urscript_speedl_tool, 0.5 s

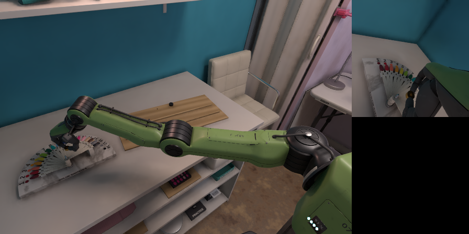R -360 569 487, -1 100 0, -95 -1 31, 4, tips 18 32 106, 18 60 108, 6 44 66, -10 41 59. Base. Camera 659, 3 64 77, 100 -4 0

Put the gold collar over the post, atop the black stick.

speedl(in_tool([0.040, -0.002, 0.022, 0.00, 0.00, -0.07]), a=5)
rq_move(251)
set_thumb([0.000, 0.000, 0.000])
set_index([0.000, 0.000, 0.000])
set_middle([0.000, 0.000, 0.000])
set_ring([0.000, 0.000, 0.000])
set_base([0.000, 0.000, 0.000])
